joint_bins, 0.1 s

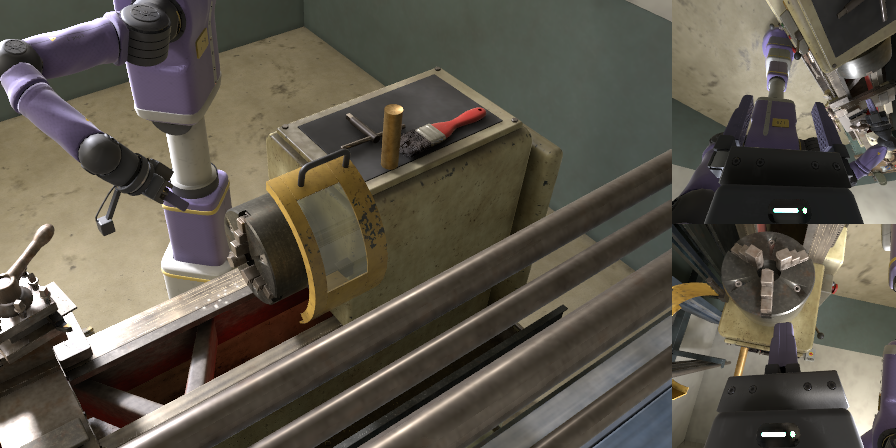R joints 76 133 -98 110 -47 54 77, 153 -407 1265, 51 34 -79, -79 56 -26, 0. L joints 149 -8 -135 42 -18 109 -143, 328 -9 1557, 0 0 -100, 0 -100 0, 68. Torso joints 669. Camera 585 -1279 2093, -13 72 -68, 98 18 1

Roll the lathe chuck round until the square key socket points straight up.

140 125 107 120 136 119 118 1 128 128 128 128 128 128 128 255 128
